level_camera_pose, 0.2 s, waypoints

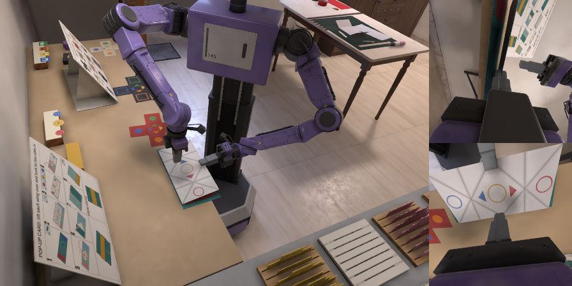R -70 833 804, 0 100 -1, 42 -1 -91, 0. L 27 897 850, -90 13 -41, -12 -99 -5, 0. Base. Camera 1726, 6 68 73, 100 -8 0
R482708451500600499542499409000 L507724462410513459488401495000 B500500500

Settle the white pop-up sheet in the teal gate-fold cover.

R481710450 L507725462
